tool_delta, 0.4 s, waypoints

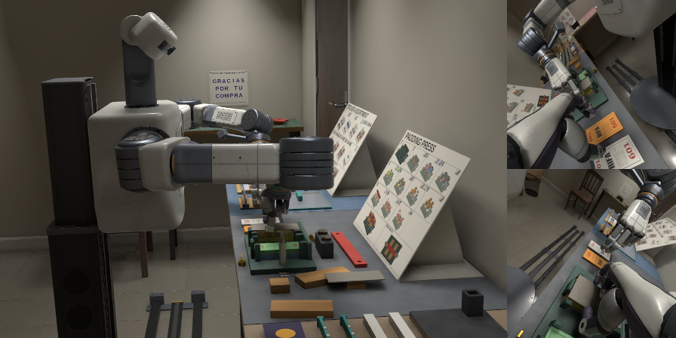R 21 474 1497, -7 100 1, -7 -1 100, 28, tips 16 18 107, 17 77 108, 6 44 65, -10 41 58, -22 40 53. L -3 439 1666, 0 100 0, -9 0 100, 59, tips 15 -10 124, 24 -83 125, 7 -84 125, -10 -40 66, -21 -39 59. Base. Camera 1328, -1 21 98, 100 3 0

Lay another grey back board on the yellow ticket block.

R497500514500496500485t500505499i501495499m500500500r500500500l500500500 L500500500500500500501t500500500i500500500m500499500r500500500l500500500 B500500500
